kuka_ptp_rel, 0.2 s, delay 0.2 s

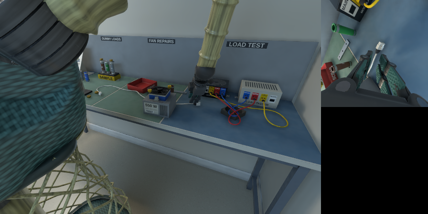R joints 126 20 5 117 130 -15 83, 704 -216 914, 39 35 -85, -63 -57 -52, 21. Torso joints 760. Base. Camera -29 -564 1318, 67 54 -50, 62 -78 -2

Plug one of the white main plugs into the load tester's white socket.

PTP_REL {A1 -1.13, A2 -3.37, A3 -1.32, A4 -0.41, A5 5.21, A6 -2.60, A7 1.42}
